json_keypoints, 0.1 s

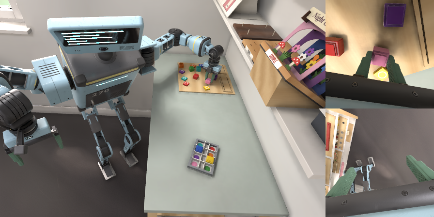R 466 -372 270, 0 0 -100, 0 -100 0, 110. L 239 662 44, 0 0 -100, 95 31 0, 33. Base. Camera 982 -276 856, -57 43 -70, 56 83 5
{"right": {"points": [466.3, -372.0, 390.3, 466.3, -307.0, 270.2, 466.4, -437.0, 270.3]}, "left": {"points": [238.6, 662.0, 163.8, 264.0, 670.4, 43.9, 213.6, 654.0, 43.7]}, "base": [0.0, 0.0, 0.000]}

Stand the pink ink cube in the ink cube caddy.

{"right": {"points": [466.2, -372.1, 390.5, 466.2, -307.2, 270.5, 466.3, -437.2, 270.5]}, "left": {"points": [247.4, 651.0, 193.8, 257.0, 654.2, 73.8, 238.0, 648.1, 73.8]}}
